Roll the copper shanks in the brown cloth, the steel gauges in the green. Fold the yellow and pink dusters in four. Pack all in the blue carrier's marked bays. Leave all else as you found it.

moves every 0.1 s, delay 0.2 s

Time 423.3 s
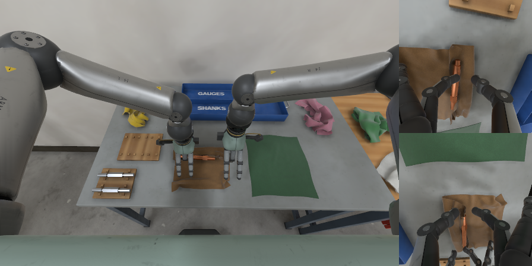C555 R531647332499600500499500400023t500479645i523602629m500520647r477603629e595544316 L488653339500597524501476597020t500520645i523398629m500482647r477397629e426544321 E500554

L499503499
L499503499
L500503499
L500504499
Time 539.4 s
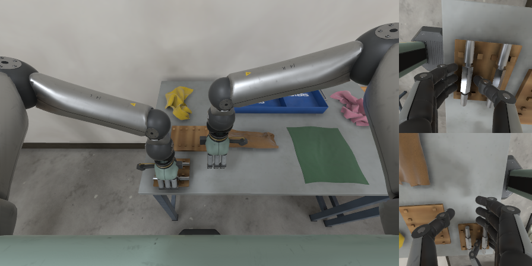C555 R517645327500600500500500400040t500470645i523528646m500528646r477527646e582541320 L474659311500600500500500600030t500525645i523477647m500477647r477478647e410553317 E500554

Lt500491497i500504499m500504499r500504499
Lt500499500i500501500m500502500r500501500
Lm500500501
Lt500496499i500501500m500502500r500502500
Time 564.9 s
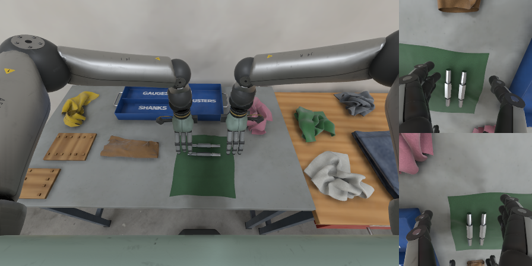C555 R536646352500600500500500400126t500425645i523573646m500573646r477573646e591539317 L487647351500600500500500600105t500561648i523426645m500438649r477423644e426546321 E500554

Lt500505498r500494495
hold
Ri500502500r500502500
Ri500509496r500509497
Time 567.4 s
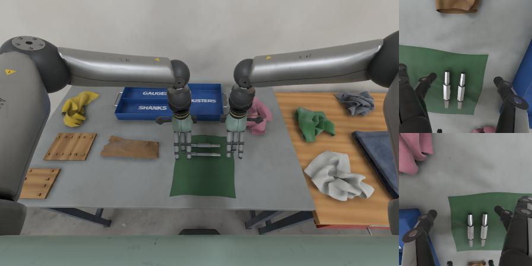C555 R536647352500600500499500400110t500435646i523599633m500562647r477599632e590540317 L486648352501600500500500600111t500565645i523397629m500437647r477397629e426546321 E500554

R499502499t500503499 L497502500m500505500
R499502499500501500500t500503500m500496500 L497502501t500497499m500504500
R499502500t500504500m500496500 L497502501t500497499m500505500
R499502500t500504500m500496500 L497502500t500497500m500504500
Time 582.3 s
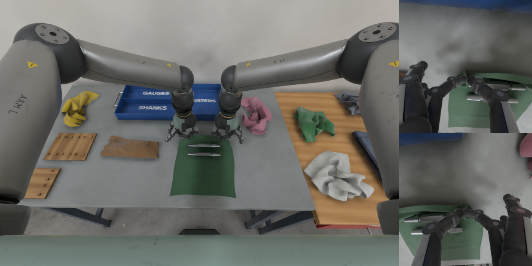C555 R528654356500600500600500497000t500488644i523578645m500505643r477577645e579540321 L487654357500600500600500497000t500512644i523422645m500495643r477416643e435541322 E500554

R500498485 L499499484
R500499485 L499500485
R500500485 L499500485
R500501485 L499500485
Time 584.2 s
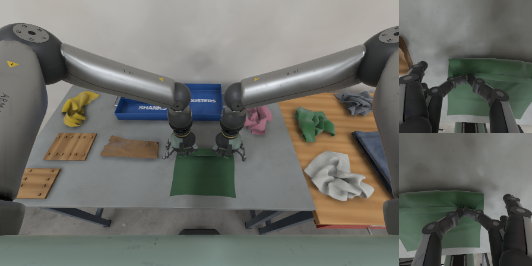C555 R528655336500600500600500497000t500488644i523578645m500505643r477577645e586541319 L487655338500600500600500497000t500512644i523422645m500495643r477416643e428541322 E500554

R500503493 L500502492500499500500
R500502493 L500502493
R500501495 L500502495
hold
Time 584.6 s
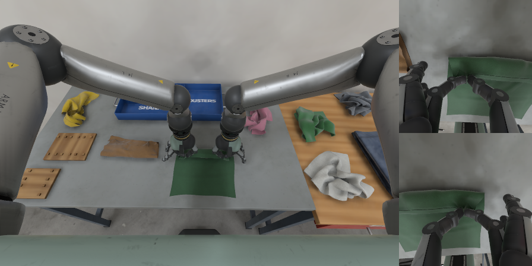C555 R528657334500600500600500497000t500488644i523578645m500505643r477577645e586542319 L487656335500600500600500498000t500512644i523422645m500495643r477416643e428542322 E500554

hold
hold
hold
hold
L500500499
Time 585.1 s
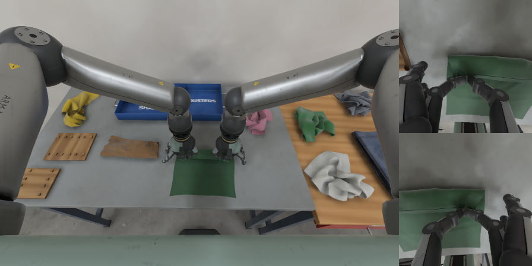C555 R528657333500600500600500497000t500488644i523578645m500505643r477577645e586542319 L487657334500600500600500498000t500512644i523422645m500495643r477416643e428542322 E500554

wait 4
R500500499t500512495m500488495 L499500499m500513494
R501500499r500501500 Lt500488495m500512495
R502500498t500508497i500506497m500493498r500507497 L498500498t500491496i500494497m500508497
R503499498500501500500t500502499i500517490m500502501r500516491 L497500498t500498499i500483491m500498501r500490494
R504499498t500496500i500517490m500510503r500519489 L496500498t500504500i500480488m500490503r500485489
R504499498t500498500i500513491m500509503r500516489 L495499498t500503501i500484490m500491504
R503500498t500494501i500511491m500511503r500511492 L496499498t500507501i500489491m500489503
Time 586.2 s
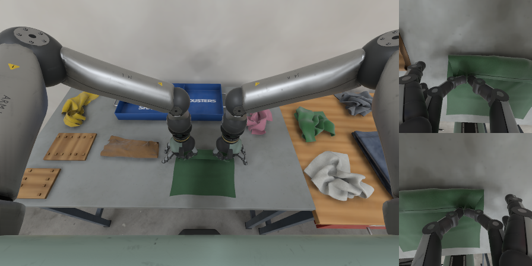C555 R529657333500600500600500496000t500487645i523584642m500505643r477584642e587542319 L486657334500600500600500498001t500513644i523416642m500494643r477414642e427543322 E500554

R503499498t500497500i500508493m500504501r500505495 L497499498t500504501i500494495m500496501r500494495
R502499497t500495500i500506495m500505500r500504496 L497499497t500506500i500497497m500495500
R501498496t500498500m500501500r500504496 L497498496t500501500i500497497m500500499
R500496494t500495500m500504500r500502498 L497496494t500504500i500498498m500497500r500496497
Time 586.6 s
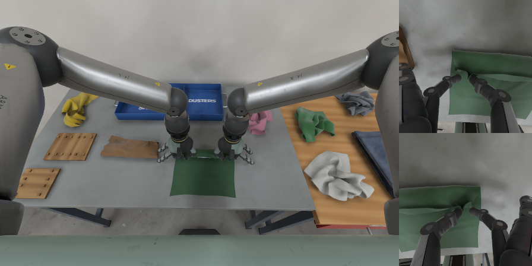C555 R530657333500600500600500496015t500484645i523600631m500516647r477600632e588542318 L484657334500600500600500498016t500517645i523400631m500483647r477404635e426542321 E500554

R500495492t500498500m500502500 L497495492t500501500i500497497m500499500
R500495490t500495500m500505500 L497494491t500505500m500495500r500496497
R500495488t500498500m500501500 L498495489t500501500m500498500r500496496
R500496485t500495500m500504500r500502498e502496499 L498497485t500504500m500496500
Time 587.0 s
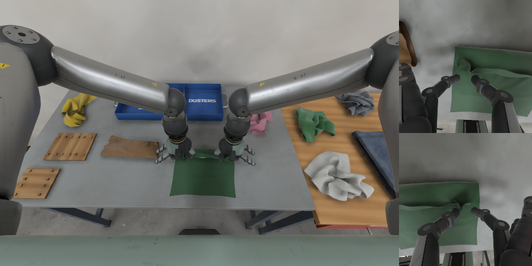C555 R531656330500600500600500496021t500480645i523603629m500519647r477598633e589541318 L483656331500600500600500498021t500520645i523399631m500482647r477401633e424542321 E500554

R499498480t500493500m500506500e499498500 L498499479500499500500t500507500m500494500r500497497
R497500468500502501500t500494500r500505496e500503500 L499500468500498499500m500494500r500497498
R495502457500504501500 L500501457500496499500
R494503451500504501500 L499502451500495499500t500502500r500497497
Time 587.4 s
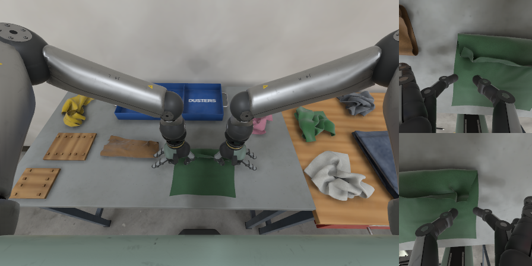C555 R531655324500600500600500496030t500475645i523603629m500523647r477597634e590540317 L482655325500600500600500499029t500524645i523399631m500477647r477401632e422541320 E500554

R493502452500504501500 L499502451500495499500
R494502461500504500500r500502498 L499502460500496500500r500499499e507508502
R496501472500503500500 L500502473500497500500e507505502
R498500485 L500501486e504502501
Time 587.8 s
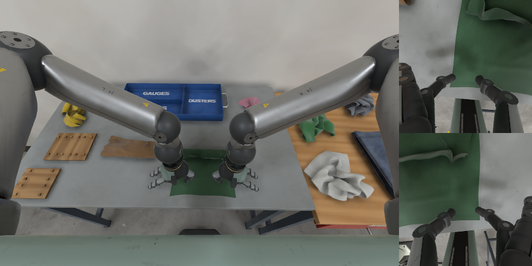C555 R528656305498600500599502490037t500472645i523603629m500527647r477601631e588544319 L482656306502600500600498505038t500529645i523399631m500473647r477398629e421544321 E500554

Rr500503498 L500500495
hold
Rr500502498
hold
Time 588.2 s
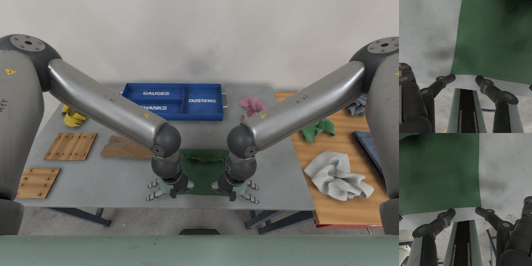C555 R527657297498600500599502487037t500471645i523603629m500527647r477601631e586546320 L482657299502600501600498508038t500529645i523399631m500473647r477397629e424545321 E500554

hold
hold
R501503500 L500502499
R501506501 L500505500500499500500
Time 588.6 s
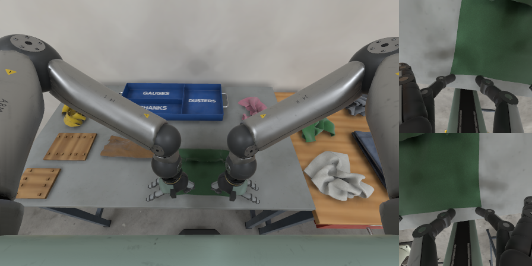C555 R527657297498600500599502487037t500471645i523603629m500527647r477603629e586546320 L482657299502600500600498508038t500529645i523399631m500473647r477397629e424545321 E500554

R501506502 L500506500
R501505502500499500500 L500506500
R500503501
hold
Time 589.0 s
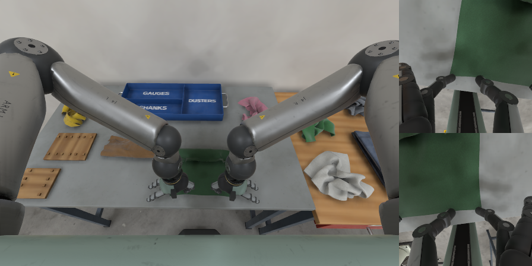C555 R527659298498600500599502487037t500471645i523603629m500527647r477603629e586547319 L482659299502600500600498509038t500529645i523399631m500473647r477397629e424547321 E500554

L500500498
hold
hold
hold
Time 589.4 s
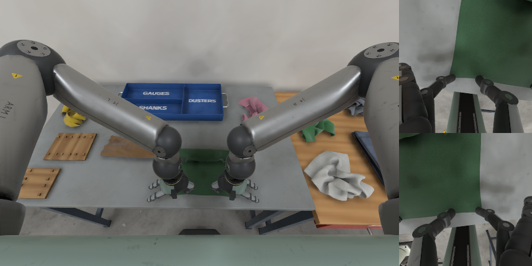C555 R527660299498600500599502488037t500471645i523603629m500527647r477603629e586548319 L482660299502600500600498509038t500529645i523399631m500473647r477397629e424548321 E500554

R500500499 L500500499
R500502499 L500501499
R500503499 L500502499
R500503499 L500502499
R500503499501501500500 L500502499500501500500
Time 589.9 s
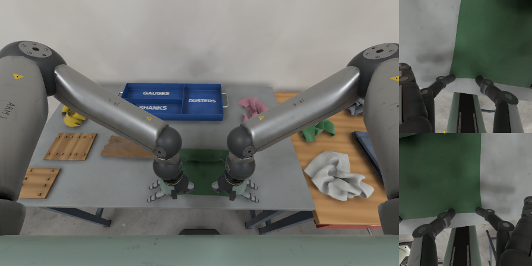C555 R527661299498600500599502488037t500471645i523603629m500527647r477603629e586548319 L482660299502600500600498509038t500529645i523399631m500473647r477397629e424548321 E500554

R500502499 L500502500
R500502499500500500500
hold
Rm500501501
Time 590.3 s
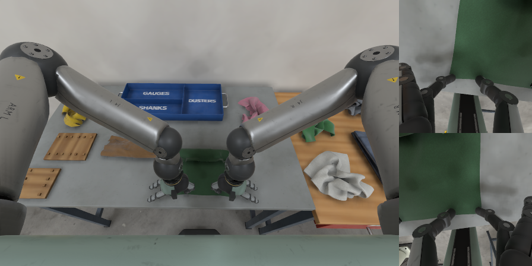C555 R527661299499600501599501487037t500471645i523603629m500526646r477603629e586549320 L482661299502600500600498508037t500528645i523399631m500473646r477397629e424549322 E500554

hold
Rt500502500m500500501 Lt500498500i500498498m500500501
Rt500503500m500497500r500499501 Lt500497499m500503500
R499501499t500509498i500496504m500488497r500495504 L501501499t500491498i500501500m500512498r500504504
R498501499t500514496i500494505m500480494r500494505 L502501499t500486496i500503503m500520494r500506505
Rt500516495i500494505m500479493r500494505 Lt500484495i500505504m500521493r500506505
R499501499t500514496i500494505m500485495r500494505 L500500499t500485496i500506504m500516495r500506505
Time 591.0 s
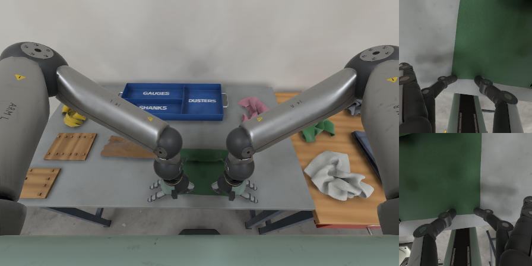C555 R527662299498600500599502487028t500475644i523601630m500520645r477600631e586549320 L482661299502600500600498508027t500525644i523402633m500480645r477399630e424549322 E500554

Rt500508498i500494505m500494499r500494505 L501500499t500489497i500506504r500506505
R498499499t500494504i500506495m500514507r500506495 L502499499t500493499i500507504m500504500r500507505
Rm500513507r500508493 Lt500495500i500507504m500502501r500506504
R499499499t500495504 L501499500t500496500i500507504m500501501
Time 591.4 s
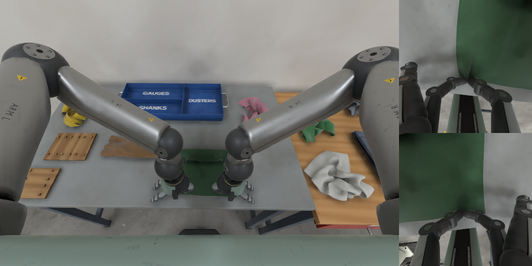C555 R527662299498600500599502487000t500488641i523594636m500504640r477594636e585550320 L483661299502600500600498508000t500512641i523409638m500495641r477406637e425549322 E500554

R499500499m500503502 L501500500t500495499i500507504m500504500r500504503
Rt500498501 L501500499t500494498i500506503m500506498r500505503
R499501499t500503499i500500499m500493498r500498502 L501500499t500493497m500508497r500503502
R498501499t500509497i500497503m500485494r500495504 L502500499t500490496i500503501m500512495r500500499
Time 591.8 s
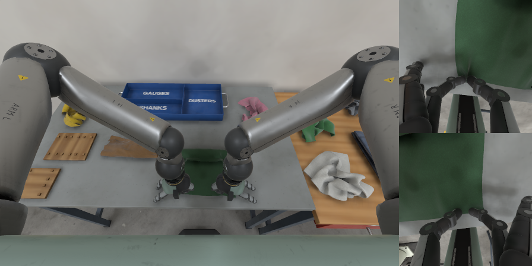C555 R526662299498600500599502487011t500485644i523601631m500513645r477602629e585550320 L483661299502600500600498508000t500511643i523417643m500494643r477412640e425549322 E500554

Rt500512495i500494505m500481491r500494505 Lt500489496i500503501r500501500
R499500500t500511496i500493505m500485493r500494505 L501500499m500512495
R499499500t500509496i500493505r500494505 Lr500505503
R499499499t500495503i500507494m500508505r500506495 L501500499m500514494
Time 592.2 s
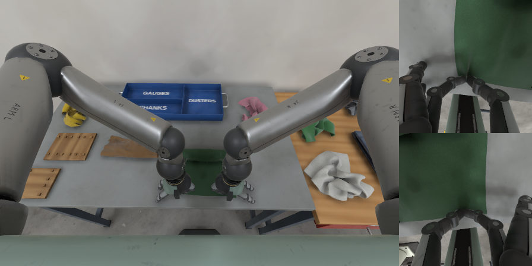C555 R526662299498600500599502487000t500490642i523597634m500503642r477598633e584550320 L484661299502600500600498508000t500511643i523422645m500494643r477415642e426549322 E500554

Rt500499503i500510492m500505505 Lt500489495r500504502
Rm500503504
Rt500501502m500499502
Rt500503501m500497501 Lr500501500
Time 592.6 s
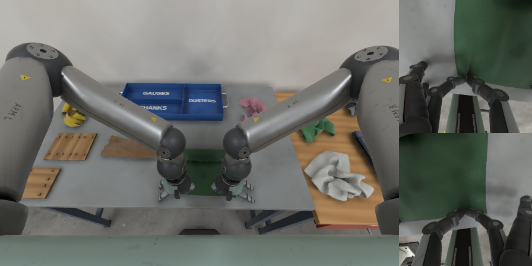C555 R525662299498600500599502487000t500490644i523601631m500507645r477601631e584550320 L484661299502600500600498508000t500511643i523422645m500494643r477420644e426549322 E500554

Rt500504501m500496501
Rt500505500m500496500 Lr500502501
Rt500505500m500495500
Rt500506499
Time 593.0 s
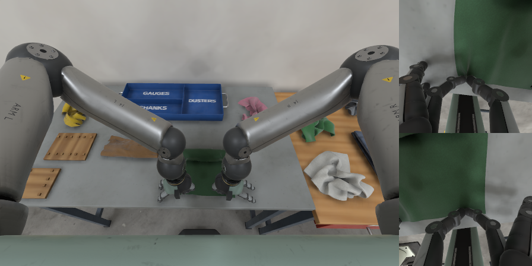C555 R525661299498600500599502487000t500492645i523602629m500505647r477602629e584550320 L484661299502600500600498508000t500511643i523422645m500494643r477421645e426549322 E500554

Rt500507497i500499500m500490496r500499501 Lr500501500
Rt500513493i500496503m500481490r500494505
Rt500518490i500494505m500474485
Ri500494505m500475486r500494505
Ri500494505r500494505
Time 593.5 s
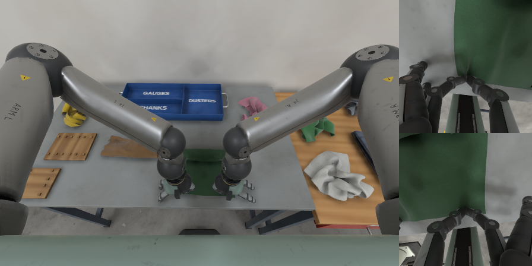C555 R525661299498600500599502487000t500493646i523600631m500504647r477601630e584549320 L484661299502600500600498508000t500511643i523422645m500494643r477423645e426549322 E500554

Rt500517492i500494505r500493505
Ri500493505r500493505
Ri500493504r500493504
Ri500496503r500493504
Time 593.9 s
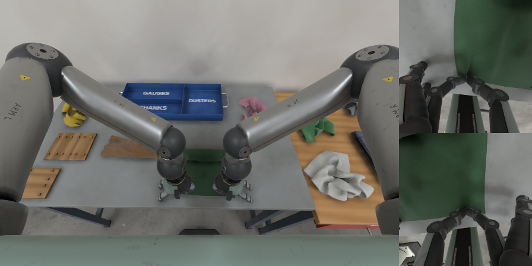C555 R525661299498600500599502487000t500493645i523594636m500504647r477593637e584549320 L484661299502600500600498508000t500511643i523422645m500494643r477423645e426549322 E500554

Ri500495503r500493504
R500501499t500515492i500498501m500478487r500498501 L500499499
R500499499t500507496i500505496m500488494r500507496 L500498499
R500497499t500501499i500514490m500498498r500513491 L501496499
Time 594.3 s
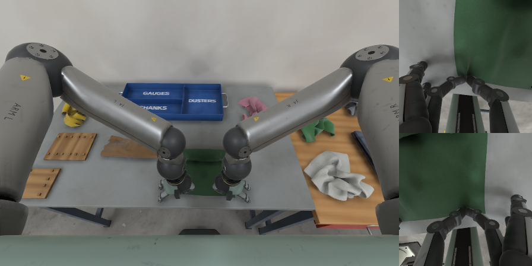C555 R525661299498600500599502487000t500493646i523588641m500504647r477585642e584549320 L484661299502600500600498508000t500511643i523422645m500494643r477423645e426549322 E500554

R500494499t500495499i500516488m500506499r500516488e500494500 L501494499t500488495
R500494499t500499499m500502499r500512491e499492500 L501495499
Rt500496500m500504500e500497500 L501496499
Rt500498500m500502500 L501496499m500515493
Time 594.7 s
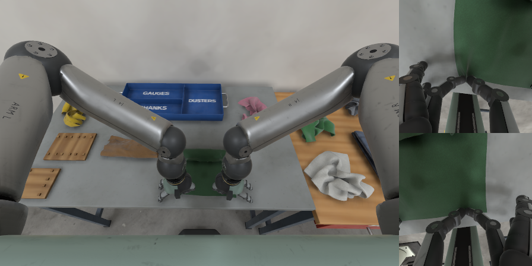C555 R525660299498600500599502487000t500491645i523597634m500507647r477595635e584548320 L484660299502600500600498508000t500511643i523422645m500494643r477423645e426548322 E500554

Rt500495500m500505500 L501496500
R500499499t500497500m500503500 L501497500
R499499499t500495500m500505500 L501497500
Rt500497500m500502500 L500497500
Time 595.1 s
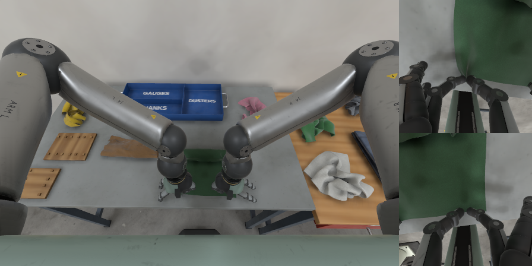C555 R525659299498600500599502487004t500488645i523602629m500510647r477603629e584547320 L485658299502600500600498508000t500511644i523422645m500494643r477423645e427547322 E500554

Rt500495500m500505500 L500497500
Rt500497500m500503500
R500499500t500495500m500505500 L501498499
Rt500498500m500502500 L501498499
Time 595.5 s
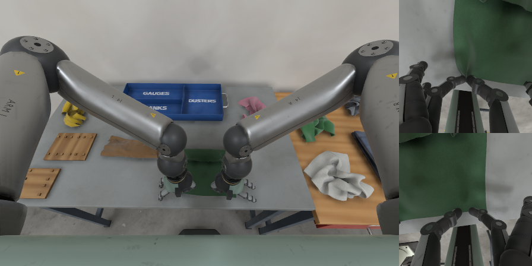C555 R525659299498600500599502487013t500484645i523602629m500514647r477602629e584547320 L485657300502600500600498508000t500511644i523422645m500494643r477423645e427546322 E500554

Rt500495500m500505500 L500498500
Rt500497500m500503500 L500498500
R499499499t500494500m500505500
Rt500492500m500507500
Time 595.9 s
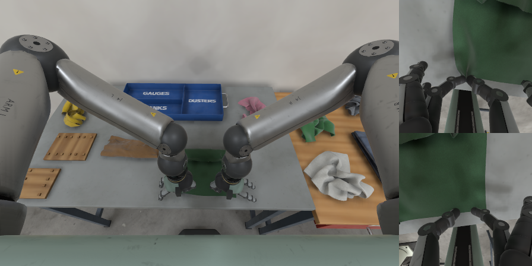C555 R525659299498600500599502487021t500480645i523602629m500519647r477602629e584547320 L485657300502600500600498508000t500511644i523422645m500494643r477423645e427546322 E500554

Rt500490500m500510500
hold
hold
hold
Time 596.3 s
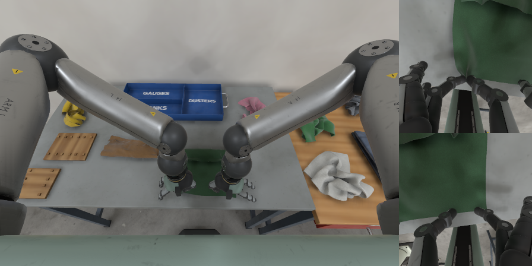C555 R525659299498600500599502487036t500472645i523602629m500526647r477602629e584547320 L485656300502600500600498508000t500511644i523422645m500494643r477423645e427546322 E500554

hold
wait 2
R502501498
R503501497
R504501497
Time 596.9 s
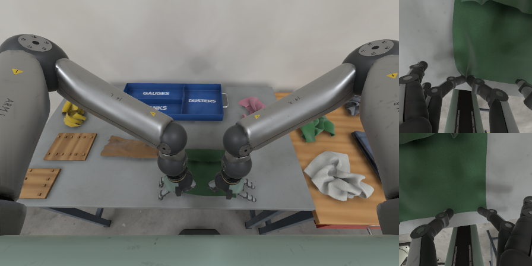C555 R525659299498600500599502487046t500468645i523602629m500531647r477602629e584547320 L485656300502600500600498508000t500511644i523422645m500494643r477423645e427546322 E500554

R504502498
R502501498
hold
R500499499
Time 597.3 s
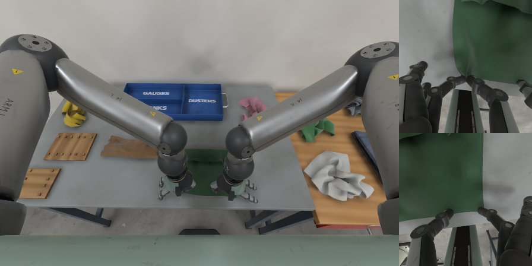C555 R527660299498600500599502487046t500468645i523602629m500531647r477602629e585548320 L485656300502600500600498508000t500511644i523422645m500494643r477423645e427546322 E500554

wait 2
R500501499
R500502499
R500503499500499500500
R500503499
